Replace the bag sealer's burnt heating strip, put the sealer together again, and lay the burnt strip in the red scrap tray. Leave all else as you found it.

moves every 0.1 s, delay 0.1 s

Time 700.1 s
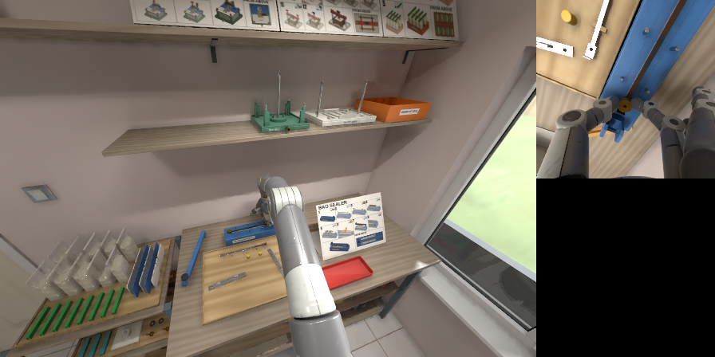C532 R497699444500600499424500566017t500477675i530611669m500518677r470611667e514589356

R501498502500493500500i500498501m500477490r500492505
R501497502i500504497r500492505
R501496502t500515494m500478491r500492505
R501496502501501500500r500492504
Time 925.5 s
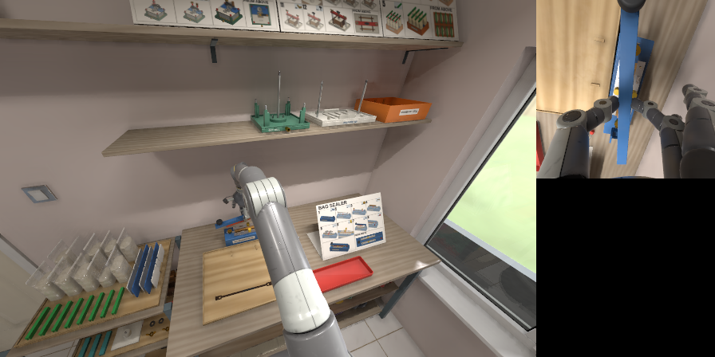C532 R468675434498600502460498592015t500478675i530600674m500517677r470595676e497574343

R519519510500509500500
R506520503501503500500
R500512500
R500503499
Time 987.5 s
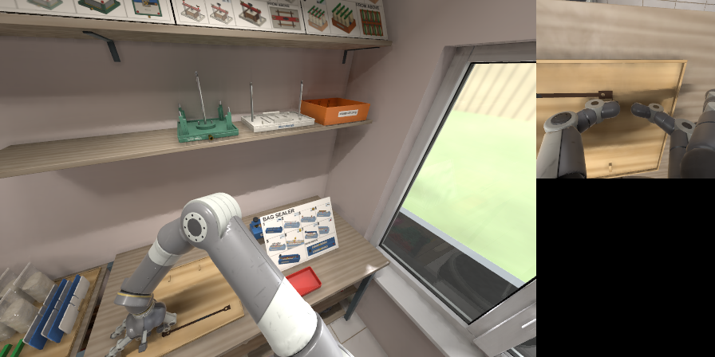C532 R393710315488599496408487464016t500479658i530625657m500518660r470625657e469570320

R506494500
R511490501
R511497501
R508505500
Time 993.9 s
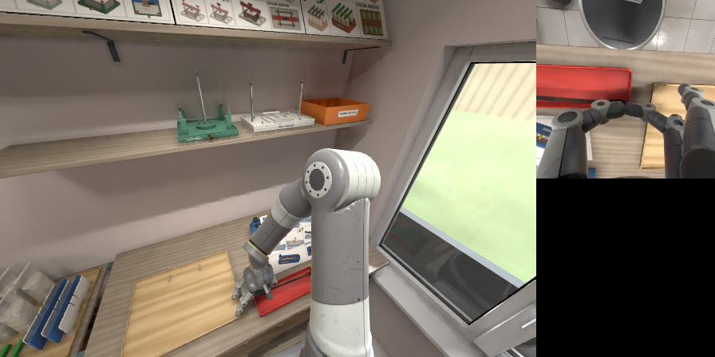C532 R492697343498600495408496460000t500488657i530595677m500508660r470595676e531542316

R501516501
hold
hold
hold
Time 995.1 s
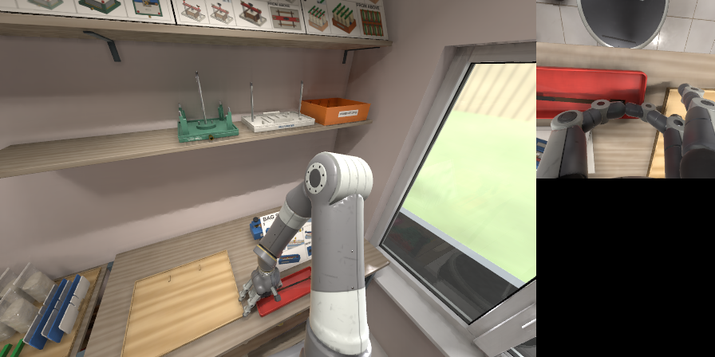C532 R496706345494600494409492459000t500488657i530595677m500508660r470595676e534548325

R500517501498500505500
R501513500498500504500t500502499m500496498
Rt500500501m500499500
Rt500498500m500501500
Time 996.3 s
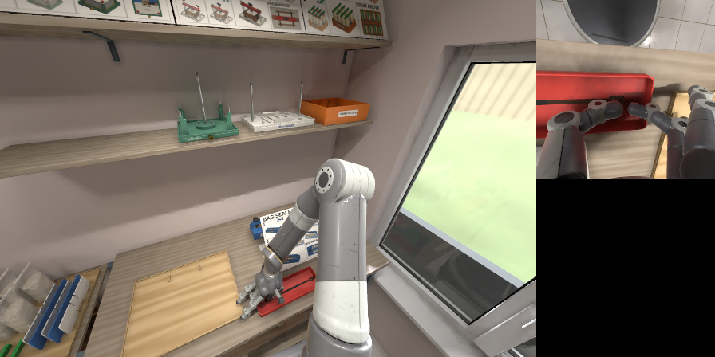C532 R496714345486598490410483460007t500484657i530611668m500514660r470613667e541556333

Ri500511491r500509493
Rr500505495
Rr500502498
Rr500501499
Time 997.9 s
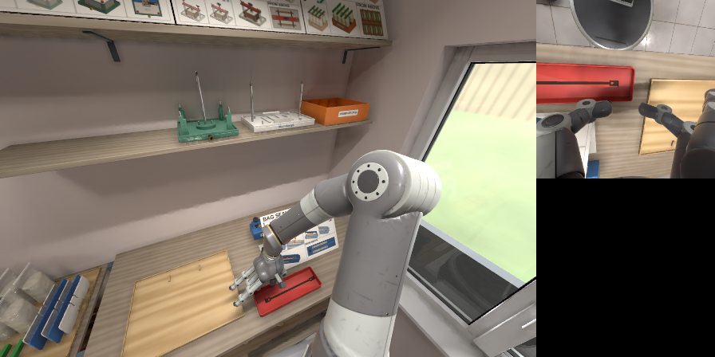C532 R496685345486599490410483460040t500467658i530624657m500530661r470625657e548539307

R500481501
hold
hold
hold
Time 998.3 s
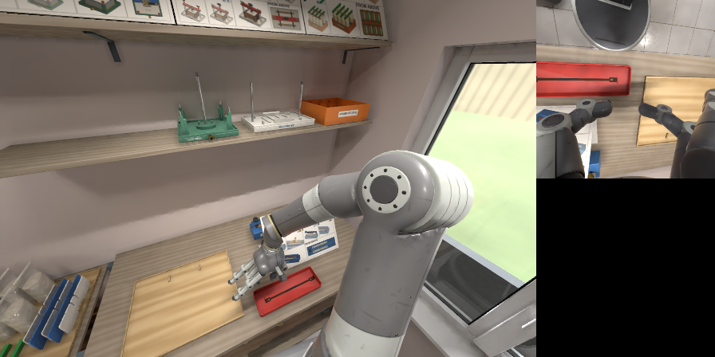C532 R496676345486599490410483460040t500467658i530624657m500530661r470625657e547536299

hold
hold
hold
hold
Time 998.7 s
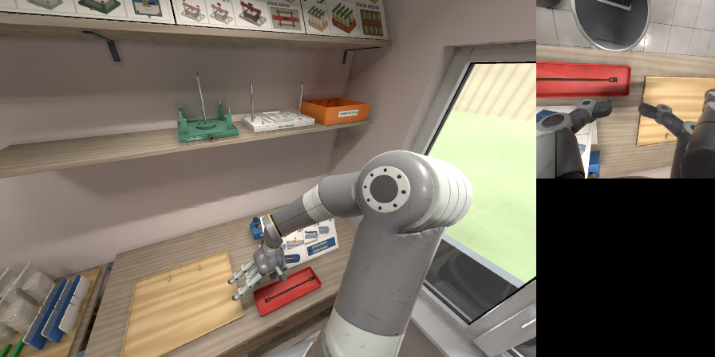C532 R496677345486598490410483460040t500467658i530624657m500530661r470625657e548536299

hold
hold
hold
hold
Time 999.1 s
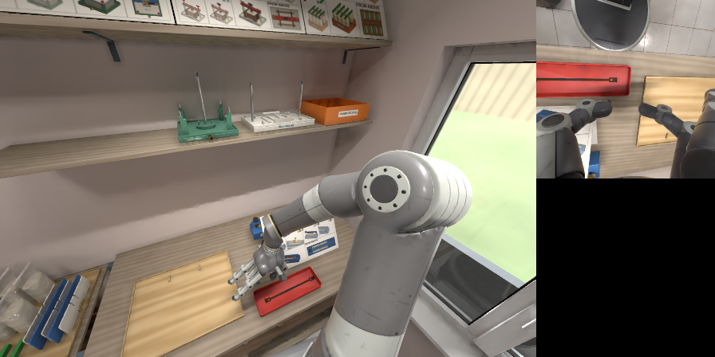C532 R496677345486598490410483460040t500467658i530624657m500530661r470625657e548536299

done
